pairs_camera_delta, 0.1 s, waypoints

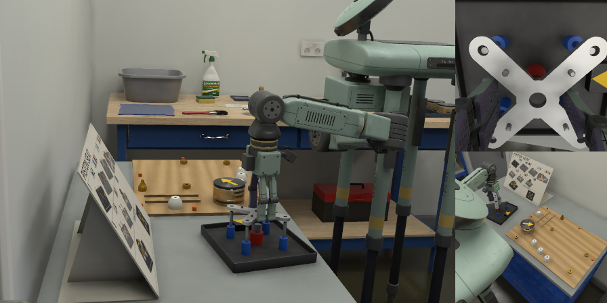R 76 136 1319, -5 97 25, -36 -25 90, 64. Base. Camera 1415, 5 -97 -25

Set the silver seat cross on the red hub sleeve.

position x=+0 y=+3 z=+1 rotation rx=+0.1 ry=+0.4 rz=+0.2 grip=-10 | base forward=+0 left=+0 turn_left=+0.0
